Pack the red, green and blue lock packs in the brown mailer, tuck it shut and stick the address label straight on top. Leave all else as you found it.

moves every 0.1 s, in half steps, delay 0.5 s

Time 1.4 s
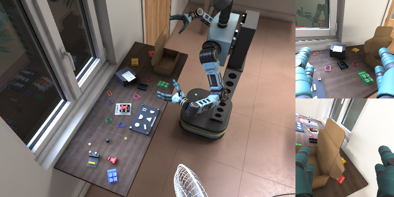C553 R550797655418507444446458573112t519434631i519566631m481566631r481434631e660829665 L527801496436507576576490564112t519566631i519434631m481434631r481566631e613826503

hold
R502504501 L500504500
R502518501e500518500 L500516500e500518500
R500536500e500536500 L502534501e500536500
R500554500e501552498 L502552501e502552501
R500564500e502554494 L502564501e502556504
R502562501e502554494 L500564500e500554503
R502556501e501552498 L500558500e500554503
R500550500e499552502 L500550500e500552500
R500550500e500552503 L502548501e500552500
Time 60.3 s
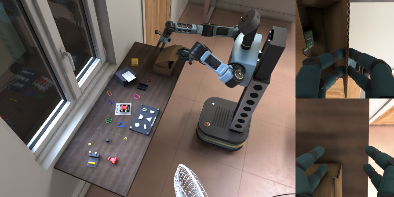C553 R520843645469594512537501593069t518457631i519543631m481543631r481460631e612805645 L553822603407504536497400502000t519508629i519495629m481495630r481508630e576763541

Rr500492500 L478518510503500508500i500518490r500484492
Rr500492500 Lt500492497i500515492m500516491r500488494
Rr500491500 L500498500498500496500t500498499i500506497m500506497r500496498
Rr500491500 L511484496495500488500t500501500i500499499m500499499r500501500
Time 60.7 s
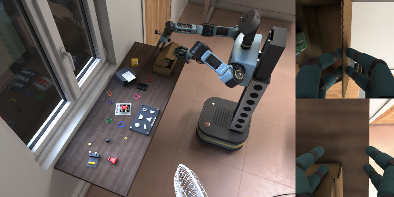C553 R520843645469595511537501593069t518457631i519543631m481543631r481461631e612805645 L547821605407500536500400500000t519508629i519494629m481494630r481508629e576763541

Rr500491500 L518470495495500485500t500503501i500497500m500497500r500503501
L521464492495500485500t500505501i500496500m500496500r500505501
L521464492493500478500t500520502i500481500m500479499r500520502
Rr500496499 L525466490488500468500t500524501i500483500m500481499r500523501
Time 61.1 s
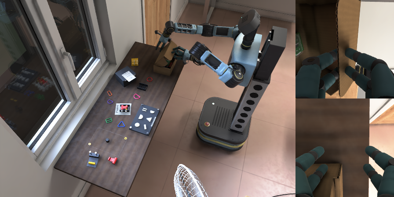C553 R520843645469595511537501593069t518457631i519543631m481543631r481460631e612805645 L544823606407494535505400498000t519507629i519492630m481493631r481507629e576766543

Rr500498499 L546466481483500453500i500486500m500485499r500523500e497448434
Rr500500499 L565462474478500441500t500505500m500494500r500508500e499446422
Rr500502500 L551448481474500435500t500497500r500499500
Rr500503500 L521434492474500435500
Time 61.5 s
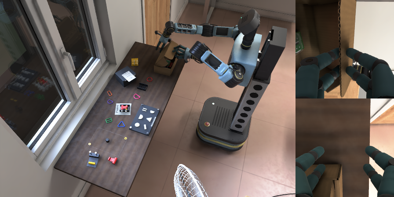C553 R520843645470595511536501593069t518457631i519543631m481543631r481455631e612806645 L546820606406500535500400500003t519509629i519490630m481491631r481509629e576762540

Rr500503500 L490432505476500436500
Rr500504500 L479440508479502439500
L483462507487502457500
hold
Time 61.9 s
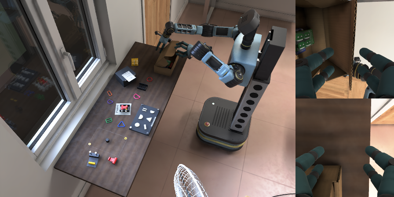C553 R520844645470595511536500593069t518457631i519543631m481543631r481451631e612806645 L551815603409522534479402508043t519532630i519474631m481473631r481532630e576753529

hold
L503498500500500500500
hold
hold
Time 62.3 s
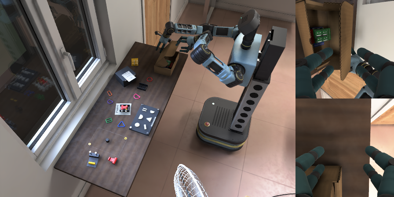C553 R520844644470595512536500593069t518457631i519543631m481543631r481454631e612806645 L554805602427563526441423523040t519528631i519472631m481472631r481529631e574749517

hold
hold
R504498498
hold
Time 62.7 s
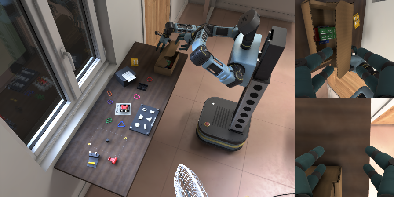C553 R520844645470595512536500593069t518457631i519543631m481543631r481456631e612806645 L553803603434571525434429525040t519528631i519472631m481472631r481529631e574750515

hold
R503498500r500501500
hold
Rr500501501
hold
L488496505497500492500
L464492514492500479500
L445498521488500465500
Rr500500499 L439518521486500458500
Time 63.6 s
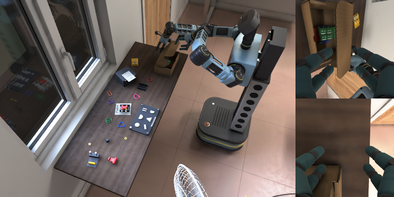C553 R521843645470595512536500593069t518457631i519543631m481543631r481457631e612806646 L553803603434571525434429525040t519528631i519472631m481472631r481529631e574750515

L458542514486500464500
L493564502491500476500
L521578492496500489500
L533586486
L522580490e490520502
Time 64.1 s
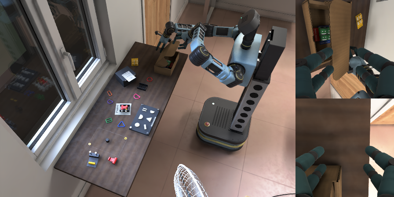C553 R521843645470595512536500593069t518457631i519543631m481543631r481457632e612806646 L548802605441578522427437528040t519528631i519472631m481472631r481529631e572752517

L505566497
L489546504
Rr500500501 L478530507
L470520511498500496500i500501500m500503499r500499500
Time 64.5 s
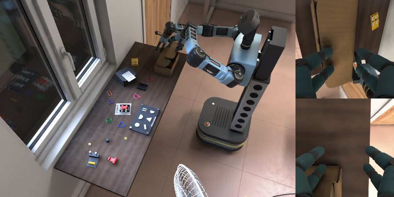C553 R521844645470595512536500593069t518457631i519543631m481543631r481457631e612806646 L544810606455588517418452531040t519528631i519472631m481472631r481529631e569759520

L465514512495500490500t500495500i500509499m500510498r500492499
L464510514493500481500t500495499m500511498
L461510514490500472500t500495499
L471514512491500476500
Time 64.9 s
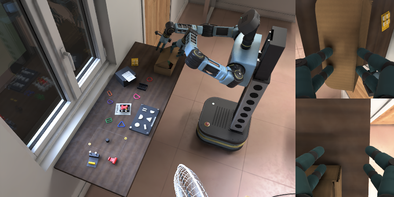C553 R521843645470595512536500593069t518457631i519543631m481543631r481457631e612806646 L547823605456588517417453531040t519528631i519472631m481470631r481529631e568762521

L486522504498500496500
Rr500498499 L504526498505500512500
Rr500497499 L512528495510500522500t500500501i500504499m500505499r500500501
L514528493510500522500t500501501i500502500m500503500r500502501
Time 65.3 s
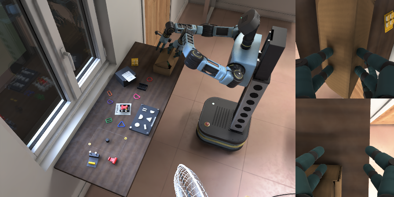C553 R521843645469595512536500593069t518457631i519543631m481543631r481458632e612806645 L542826607460590515416457532038t519527631i519473631m481471631r481526630e567765523

L512526495508500521500t500502501i500500499m500502500r500503501
Rr500496499 L512524495503500508500t500502501i500499500m500501500r500503501
L512520495495500488500i500499500m500501500
Rr500495500 L511514496491500476500m500501500
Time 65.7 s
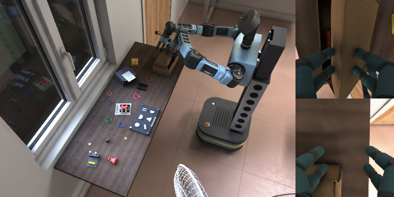C553 R521843645470595512536500593069t518457631i519543631m481543631r481459632e612806645 L539829608467594512412465533031t519524630i519476631m481474630r481522630e567768526

Lt500498500i500502500m500502500r500498500
Lt500500499i500500499m500500499r500500499
Lt500503499i500498499m500499499r500502499
Lt500508500i500492500m500494500r500509500
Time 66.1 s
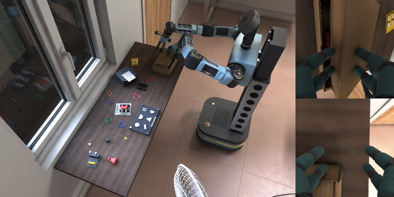C553 R521843645470595512536500593069t518457631i519543631m481543631r481459631e612806645 L541833607456588516417453531035t519526631i519475630m481473631r481525630e566767524

Lt500510500i500491500m500493499r500510500
Lt500509501m500493500r500511501
Lt500503500i500497500m500497500r500504500
L505500497498500493500t500499500m500500501
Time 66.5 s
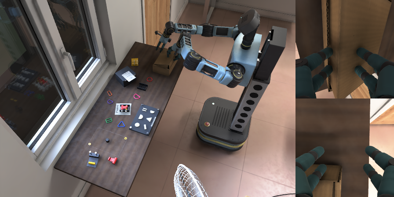C553 R521843645470595512536500593069t518457631i519543631m481543631r481457631e612806646 L542835607465593513413462533039t519527631i519473631m481470632r481527631e566769525

L512506495492500479500t500498500m500502500r500499500
Rr500500499 L515510492488500471500
Rr500501500 L514514493489500470500m500501500
Rr500502500 L510520495493500478500
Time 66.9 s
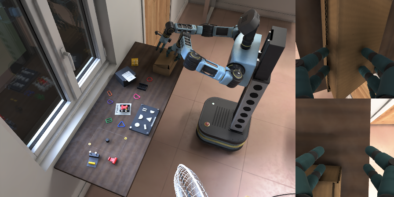C553 R521843645470595512536500593069t518457631i519543631m481543631r481455631e612806646 L542835607465593513413463533056t519537631i519465631m481463631r481536631e566769525

L508530497t500498500r500498500
Rr500502500 L507528498i500502500m500502500r500497500
Lt500493500i500510500m500510499r500490500
Lt500489499i500517498m500517497r500483498
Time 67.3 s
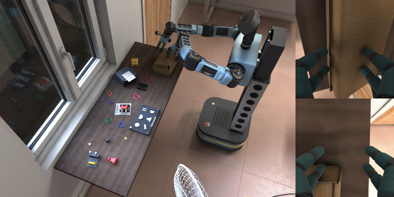C553 R521843645470595512536500593069t518457631i519543631m481543631r481454631e612806646 L543836606474596509410472534058t519537631i519464631m481463631r481537631e566771526

Lt500488498m500516497r500482497
Lt500491499m500510498r500487498
L500504497498500499500m500508499r500492499
Li500501501m500506500r500497501
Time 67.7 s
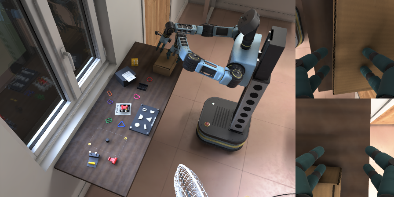C553 R521843645470595512536500593069t518457631i519543631m481543631r481456631e612806646 L545839606483598506408482535058t519538631i519464631m481464631r481537631e565774527

Lt500499501i500498501m500504500r500500501
R499490502 L503494497t500500501i500496501m500503500r500501501
R493474502 L504478495t500501501i500496501m500502500r500502501
R493448496t500512500i500488500m500488500r500513500 L493460486502502501500t500497500i500502500m500507499r500496500
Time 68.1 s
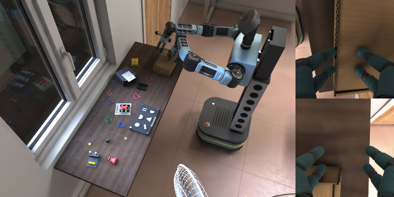C553 R521843645470595512536500593069t518457631i519543631m481543631r481457631e612806646 L545841606483598507408482535031t519526630i519479629m481474630r481525629e565775527

R499422480500496503500 L475448470506506508500t500490497i500514496m500516495r500486496
R506410447502494504500t500512500i500488500m500488500r500512500 L447452448512510516500t500484495i500522492m500523492r500478492
R511410409502490507500t500512500i500488500m500488500r500512500 L420464425517514526500t500486496i500520493m500521493r500480493e487480399
R514424387503490505500t500512500i500488500m500488500r500512500 L399480409522518533500t500504502i500495503m500495503r500505503e489490379
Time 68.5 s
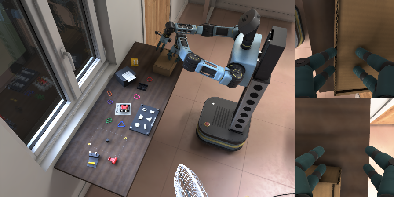C553 R521843645470595512536500593069t518457631i519543631m481543631r481457631e612806646 L545840606483598506408482535032t519526631i519478630m481474631r481524630e565775527

R514442387503492505500t500502500i500498500m500497500r500502500 L391490403525520535500t500507504i500486506m500487506r500512506
R511462414t500505499i500492498m500491498r500508498 L390498401528522538500
R507482450500498503500t500503500i500495500m500495500r500505500 L390502401528522541500i500492503
Rt500506499i500492498m500492498r500508498 L390506401530524542500
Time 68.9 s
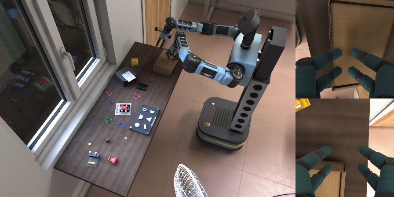C553 R520830640468594511533500594045t518470631i519531631m481532631r481469631e611801644 L540833600478597511411475537006t519514627i519492626m481491626r481510626e565771521

Rt500510497i500485496m500486496r500514496 L391508403528524543500
Rt500502500i500497500m500497500r500503500 L391508403530524542500e531546400
R504498501t500506499i500491498m500491498r500509498 L391508403530524542500
Rt500495502i500507503m500507503r500494503 L394510405527522539500
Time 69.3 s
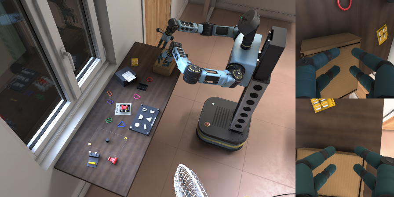C553 R522821623464593512530499596029t518478631i519523631m481522631r481477630e609799640 L520831584461587529423452542020t519519631i519483630m481483631r481517631e563771499

Ri500506502m500506502 L403510413524518534500
L411508422519514530500
Rr500496501 L420504433517510526500
L429502441514508520500
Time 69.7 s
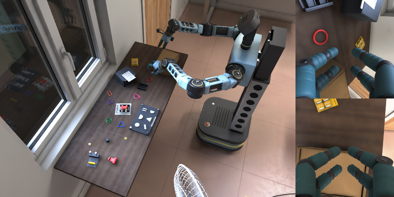C553 R522821621464593511529500596012t518485630i519513629m481513629r481487629e608799639 L501832568448569550444428541022t519519631i519481631m481481631r481519631e568779478

L440504447510508516500
L458502460508506512500
L479500479
hold
